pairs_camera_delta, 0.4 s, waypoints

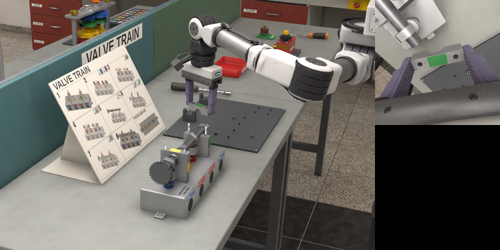R 36 -58 1768, -4 91 40, -73 -30 61, 72. Base. Camera 1671, 3 -92 -39

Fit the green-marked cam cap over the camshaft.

position x=-4 y=+8 z=-58 rotation rx=+0.4 ry=-15.3 rz=-6.7 grip=-10 | base forward=+0 left=+0 turn_left=+0.0
